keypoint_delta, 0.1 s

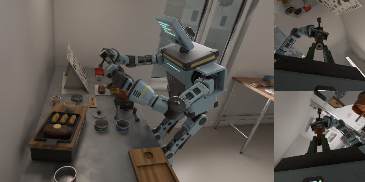R -119 355 1126, 31 1 -95, 70 68 23, 15. L -94 355 1048, -32 1 95, -70 -68 -23, 27. Base. Camera 637, 7 43 90, 99 -16 0

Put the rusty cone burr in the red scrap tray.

R500500500511509504490488497 L499500505 B500500500
